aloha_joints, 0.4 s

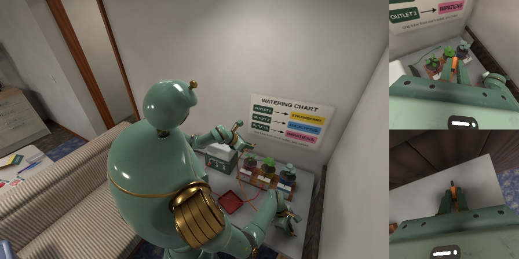R joints 24 6 -30 68 17 -103 -56, 478 -237 15, 22 -45 -87, -90 -44 0, 14. L joints 34 17 -47 132 45 -126 -91, 451 77 340, 79 -11 -60, -14 -99 0, 13. Torso joints 470. Base. Camera -26 -455 954, 27 77 -58, 91 -39 -9
[0.594, 0.295, -0.813, 2.310, 0.779, -2.204, -1.593, 0.12, 0.416, 0.101, -0.525, 1.192, 0.304, -1.793, -0.978, 0.12, 0.470, 0.000, 0.000, 0.000]

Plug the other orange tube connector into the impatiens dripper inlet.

[0.553, 0.311, -0.821, 2.318, 0.744, -2.199, -1.560, 0.00, 0.410, 0.098, -0.514, 1.280, 0.332, -1.856, -1.019, 0.00, 0.470, 0.000, 0.000, 0.000]
